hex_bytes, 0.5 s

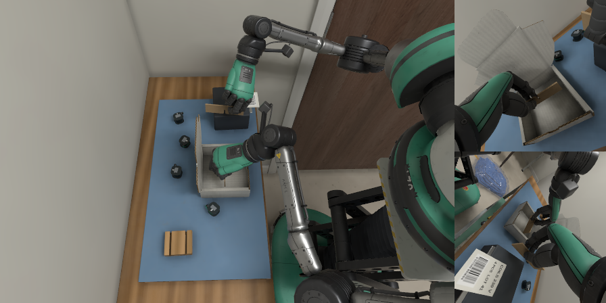R 24 662 530, -36 93 2, 1 3 -100, 0, tips 15 40 124, 24 54 125, 7 52 125, -10 43 56, -22 42 51. L -1 723 363, -8 100 0, 100 8 1, 0, tips 15 -40 124, 24 -53 125, 6 -53 125, -10 -42 56, -22 -42 51. Base. Camera 799, 1 87 50, 100 -1 0

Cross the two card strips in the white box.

800800800800800800FF380080080080080080080080080080080080080080080080281997480E8067FEFF77F186282D80F7D98128037D5817800800800800800800800800800
